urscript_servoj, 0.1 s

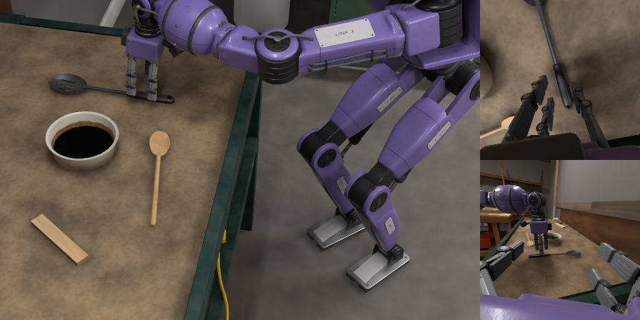R joints -21 46 59 115 -30 48 -71, 411 -488 207, 87 48 -7, 47 -87 -12, 128. L joints 121 9 -67 57 75 -90 23, 612 -272 51, 7 -6 -100, -76 -65 -1, 40. Torso joints 265. Camera 1374 1111 1307, -44 -57 -69, -81 59 3
servoj([-0.3590, 0.8024, 1.0380, 1.9994, -0.5188, 0.8365, -1.2396]) # right
rq_move(0) # right
servoj([2.1119, 0.1561, -1.1622, 0.9944, 1.3010, -1.5674, 0.4034]) # left
rq_move(175) # left
set_torso([0.265])

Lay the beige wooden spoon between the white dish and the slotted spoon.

servoj([2.1026, 0.2574, -1.1521, 1.1485, 1.2789, -1.5564, 0.3546]) # left
